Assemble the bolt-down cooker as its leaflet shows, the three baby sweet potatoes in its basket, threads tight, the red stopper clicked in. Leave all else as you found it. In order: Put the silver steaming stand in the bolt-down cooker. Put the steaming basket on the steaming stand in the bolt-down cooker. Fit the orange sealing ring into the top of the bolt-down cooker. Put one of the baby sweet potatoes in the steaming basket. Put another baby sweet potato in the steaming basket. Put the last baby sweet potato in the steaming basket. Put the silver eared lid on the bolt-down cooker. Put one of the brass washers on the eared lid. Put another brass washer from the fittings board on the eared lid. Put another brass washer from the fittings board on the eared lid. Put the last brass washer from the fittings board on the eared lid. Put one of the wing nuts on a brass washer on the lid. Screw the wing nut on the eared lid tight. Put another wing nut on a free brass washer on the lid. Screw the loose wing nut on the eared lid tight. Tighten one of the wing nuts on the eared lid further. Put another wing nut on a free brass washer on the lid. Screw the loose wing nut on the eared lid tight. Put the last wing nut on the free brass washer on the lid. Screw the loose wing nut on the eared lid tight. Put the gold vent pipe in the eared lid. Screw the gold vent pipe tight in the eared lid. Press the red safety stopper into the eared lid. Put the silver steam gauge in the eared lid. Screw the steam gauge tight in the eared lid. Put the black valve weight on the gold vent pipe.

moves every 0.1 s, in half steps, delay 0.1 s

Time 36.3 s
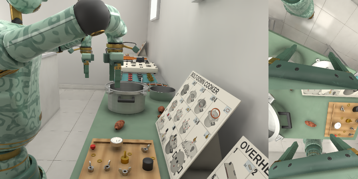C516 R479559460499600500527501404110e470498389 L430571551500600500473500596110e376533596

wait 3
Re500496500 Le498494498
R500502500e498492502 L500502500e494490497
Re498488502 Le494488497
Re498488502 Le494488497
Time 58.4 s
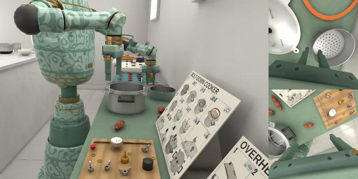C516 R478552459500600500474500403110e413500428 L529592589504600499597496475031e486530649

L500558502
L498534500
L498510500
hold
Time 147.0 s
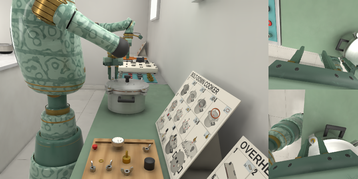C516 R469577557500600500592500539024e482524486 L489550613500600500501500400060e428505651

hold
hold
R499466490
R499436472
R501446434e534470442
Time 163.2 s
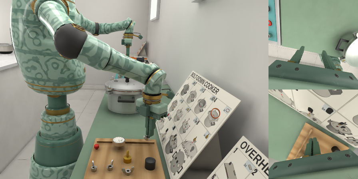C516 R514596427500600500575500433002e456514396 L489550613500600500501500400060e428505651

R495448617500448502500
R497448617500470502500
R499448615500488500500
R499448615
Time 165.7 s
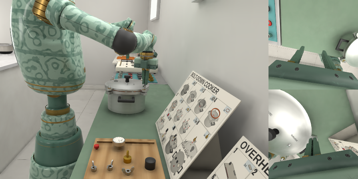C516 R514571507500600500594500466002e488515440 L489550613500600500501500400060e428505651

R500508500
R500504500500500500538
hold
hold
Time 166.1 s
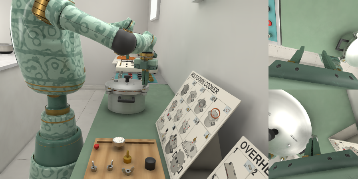C516 R514572507500600500594500466005e488515440 L489550613500600500501500400060e428505651

hold
hold
hold
R502500500
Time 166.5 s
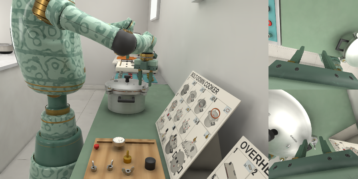C516 R514572507500600500594500466040e488516440 L489550613500600500501500400060e428505651

R510498501
R523496504
R533498504500496500500
R536498500500492500500
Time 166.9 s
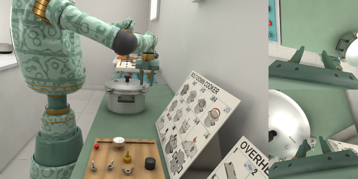C516 R517572507500600500594500466040e489515442 L489550613500600500501500400060e428505651

R533498486500492498500
R525498467500492498500
R507500455500492498500
R491500453500492498500
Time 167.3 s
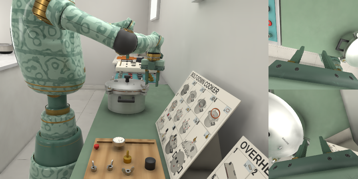C516 R523572505500600500596500471041e489515442 L489551613500600500501500400060e428505651

R476500462498492500500
R464500480498490500500
R462500506500490500500
R467500526500490502500
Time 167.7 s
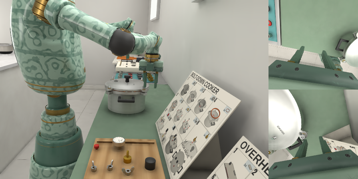C516 R519572497501600500597499478040e486515434 L489550613500600500501500400060e428505651

R478500541500490502500
R495498549500492500500
R515498547500492500500
R530498537500492500500
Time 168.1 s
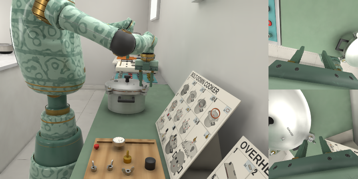C516 R515572505500600500599500484040e488516439 L489550612500600500501500400060e428505651

R536498512500492500500
R535498490502492500500
R527498469502492498500
R513500456500492498500
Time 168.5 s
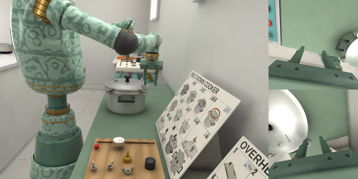C516 R521572509499600500600501490041e489516445 L489551613500600500501500400060e428505651

R495500456500490498500
R479500460500490500500
R465500478498492500500
R462500500498492500500e493508489
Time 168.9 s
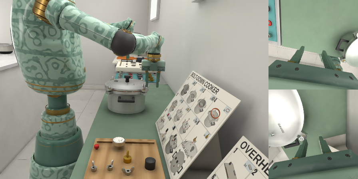C516 R522572500500600501600500498040e487516437 L489551613500600500501500400060e428505651

R464500522500490502500
R472500539500490502500
R489498547500490500500
R508498549500492500500
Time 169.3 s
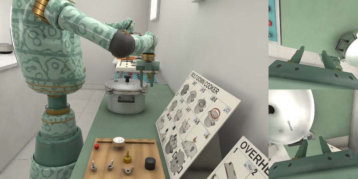C516 R516572502500600500600500504040e487517437 L489550613500600500501500400060e428505651

R524498536500492500500
R534498516500492500500
R535498492500492500500
R531498472500492498500
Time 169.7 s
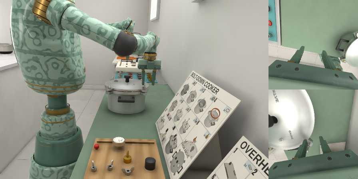C516 R519572510500600500599500511041e489517446 L489550613500600500501500400060e428505651

R518498460500492498500
R503500453500492498500
R485500459500490500500
R469500473500490500500
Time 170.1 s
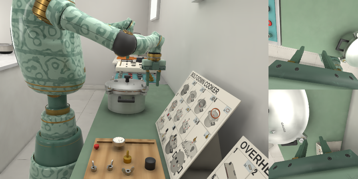C516 R523572503500600500599500517040e488517441 L489551613500600500501500400060e428505651

R461500496500490500500
R460500517498490500500
R470500536498492500500
R483500548500492502500
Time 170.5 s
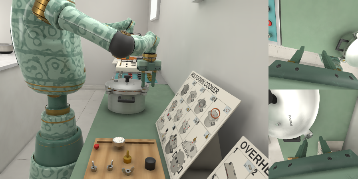C516 R517572502501600500597499524040e486517437 L489550613500600500501500400060e428505651

R501498548500492502500
R518498538500492500500
R530498517500492500500
R538498496502490500500
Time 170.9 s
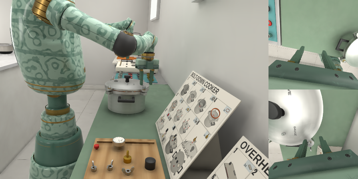C516 R516572511500600499595501531041e489517446 L489551613500600500501500400060e428505651

R536498476502490498500
R524500463500492498500
R507500457500492498500
R489500457500492498500e485508459
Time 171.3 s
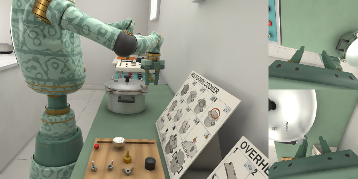C516 R523572508500600500593500537040e489517445 L489551613500600500501500400060e428505651

R473500471500490500500
R463500492500490500500
R459500515498492500500
R461500532498492500500
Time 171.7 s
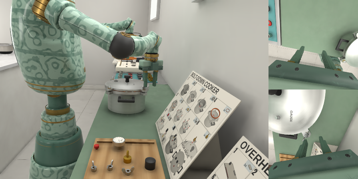C516 R519572502501600501590499543040e486518438 L489551613500600500501500400060e428504651

R477500545500490502500
R491500547500492502500
R499498528500496500500
R499498510
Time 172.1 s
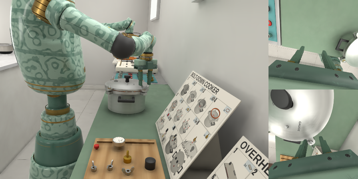C516 R514572510500600500587500549041e487519444 L489550613500600500501500400060e428504651

hold
hold
R498488496
R492476487500504500494
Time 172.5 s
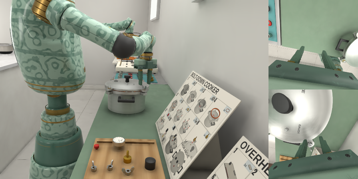C516 R514572511500600500587500550040e488519445 L489550613500600500501500400060e428504651

R488466463500520500500
R483464437500540502488
R478482410500564502500
R474508388500580502490
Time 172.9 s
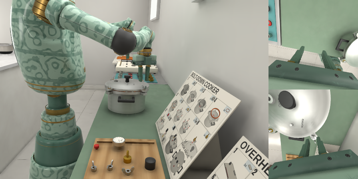C516 R512566506501600500592499540024e487514436 L489551613500600500501500400060e428504651

R471524381500584502500e444498392
R471532381500578502500
R471536381500556502500
R469536383500530500500
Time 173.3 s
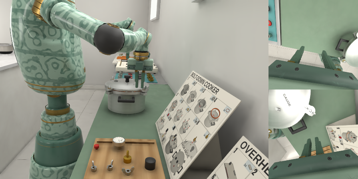C516 R505569479500600500597500476014e476512413 L489550613500600500501500400060e428505651

R469536383498512500500
R471536382500504502503
R471536382
R471536382500500500495
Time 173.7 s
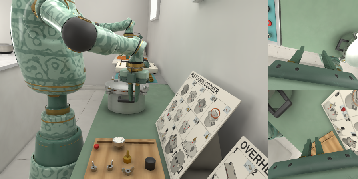C516 R499576456500600500593500463014e458508396 L489550613500600500501500400060e428505651

R471534384
R471534384
R471534382
R471534382
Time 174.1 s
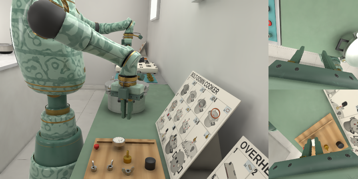C516 R492585427500600500593500463012e442499386 L489550613500600500501500400060e428505651

R471534382
R471534386
R475528406
R482522428
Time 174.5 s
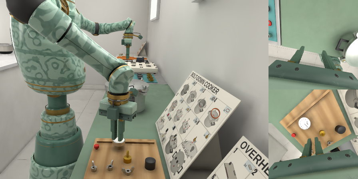C516 R485593401500600500593500463012e433492383 L489550613500600500501500400060e428505651

R489510459
R497502488
hold
hold
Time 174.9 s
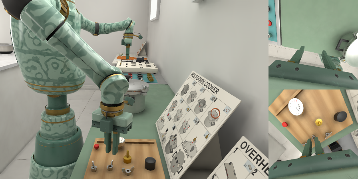C516 R483595391500600500593500463012e432491383 L489550613500600500501500400060e428505651

R500522502500498498500
R500542502500496498500
R500546500500496500500
R500540500
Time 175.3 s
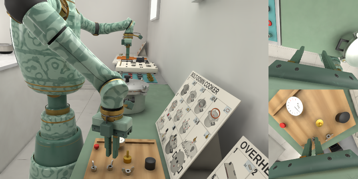C516 R483600392500600500593500465012e434494383 L489550613500600500501500400060e428505651

R500522500
hold
hold
R498498500498500500488
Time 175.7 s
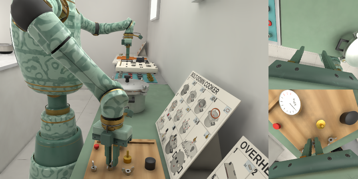C516 R483606391500600500594500466012e435497384 L489550613500600500501500400060e428505651

hold
hold
hold
hold
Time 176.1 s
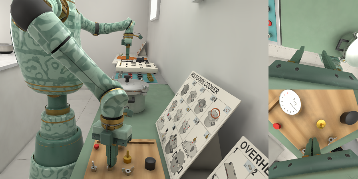C516 R483606391500600500594500466002e435497384 L489550613500600500501500400060e428505651

hold
R498472522500494500500
R495446547500486500500
R490444578500474500500
R485454602502466502500
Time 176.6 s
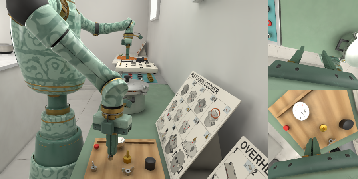C516 R482598398500600499596499473002e434494383 L489550613500600500501500400060e428505651

R486458612502462502500
R487460614500462500500
R487462616500462500500
R485462614500462500500
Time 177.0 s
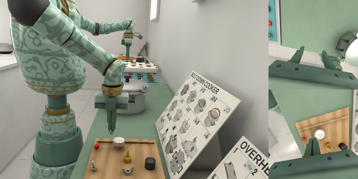C516 R479589423500600499600500501002e435494383 L489550613500600500501500400060e428505651

R486462612500468500500
R487462614500476502500e555546526
R489464614500488502500
R490462614
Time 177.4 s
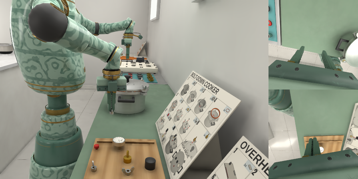C516 R477581449500600499597500522002e443503387 L489550613500600500501500400060e428504651

R489462616
R489462614500498500500
R490464612
R490462614
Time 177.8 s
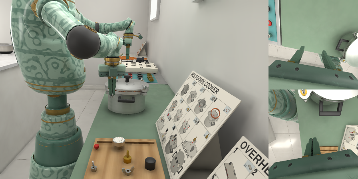C516 R475574471500600500597500523002e462515401 L489550613500600500501500400060e428504651

R490462614
R489464614
R489472616
R489480616
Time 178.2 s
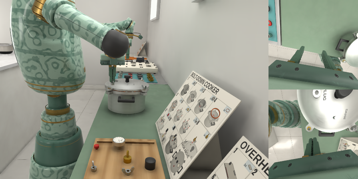C516 R473566496500600500597500523002e482516426 L489550613500600500501500400060e428504651

R489486618e536494629
R489490620e520498629
R487494622502500500500e508500624
R487496622e493500621
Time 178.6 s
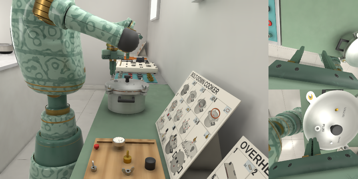C516 R471563526500600499597500523002e491514454 L489550613500600500501500400060e428505651

R489500620e483504615
R489504618e474508608
R491506600e470510590
R494504575e473506565
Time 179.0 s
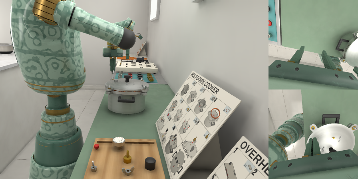C516 R469563552500600499597501524002e488514481 L489551613500600500501500400060e428505651

R496502541e483504532
Re495504509
hold
hold
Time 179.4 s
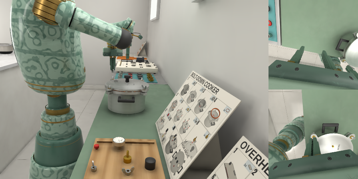C516 R469563560500600500597500523002e484514490 L489551613500600500501500400060e428505651

hold
hold
hold
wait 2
R500520498
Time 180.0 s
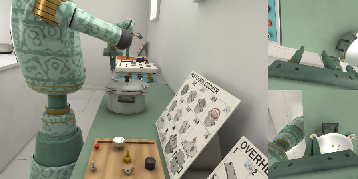C516 R469564559500600500597500523002e485514490 L489550613500600500501500400060e428505651

R498538498
R498534500
R500522500
hold
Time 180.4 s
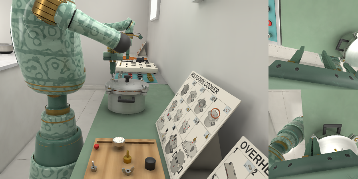C516 R469570559500600500597500523002e483518489 L489551613500600500501500400060e428505651

R500502498
hold
hold
R500506500
R500510500
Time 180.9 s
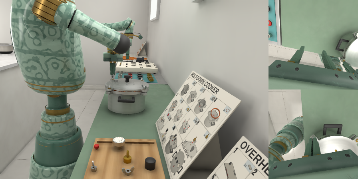C516 R469571559500600500597500523002e483519489 L489550613500600500501500400060e428505651

R500508500
R502502500500500498538
hold
hold
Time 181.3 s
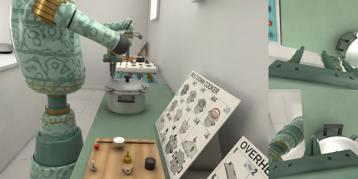C516 R469572559500600500597500523017e482520489 L489550613500600500501500400060e428505651

hold
R498498498
hold
R500500502
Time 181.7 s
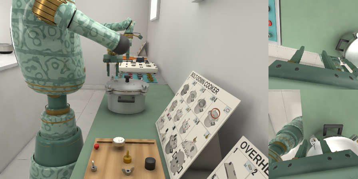C516 R469573559500600500597500523040e482520489 L489550613500600500501500400060e428505651

R509498507
R518496514
R525496521500496500500
R529498523500492500500
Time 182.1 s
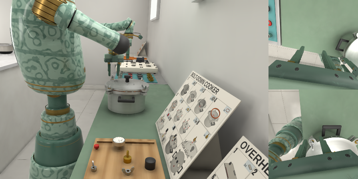C516 R470572560500600500597500523040e482520490 L489550613500600500501500400060e428505651

R535498506502492500500e496506500
R537498488502492498500
R529500469500490498500
R517500456500490500500
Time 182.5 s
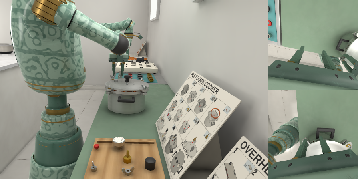C516 R478572562500600500596500529041e481520491 L489550613500600500501500400060e428504651

R499500456500492500500
R480500464500492500500
R466500484498490498500
R460500502498490500500
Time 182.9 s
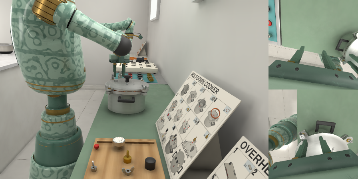C516 R478572554500600501594500535040e484521483 L489551613500600500501500400060e428504651

R460500523498492500500
R468500540500492500500
R485498548500490502500
R505498546500490502500
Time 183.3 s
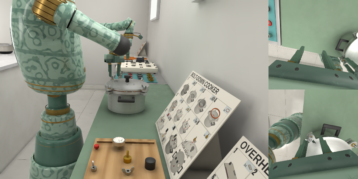C516 R471572558501600500591500542040e482521488 L489550612500600500501500400060e428504651

R521498530502492500500e486504522
R533498510502492498500e494506505
R539498488502492498500
R537500472500492500500
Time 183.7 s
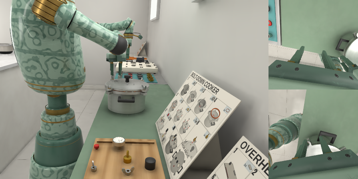C516 R474572565500600500588500548041e479521493 L489550613500600500501500400060e428504651

R520500462500492500500
R505500455500492498500
R484500464500490500500
R468500479500490500500
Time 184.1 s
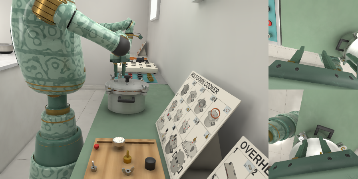C516 R479572557500600500585500553040e483522486 L489551613500600500501500400060e428504651

R458500501498492500500
R456500519498492500500
R466498534500490500500
R479498545500490502500
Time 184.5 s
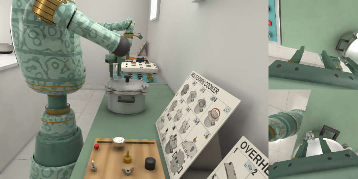C516 R472572557501600500581499559040e482522486 L489550613500600500501500400060e428504651

R499498544500492502500
R518498534500492500500e483504528
R534498512502492500500
R542498493502492500500
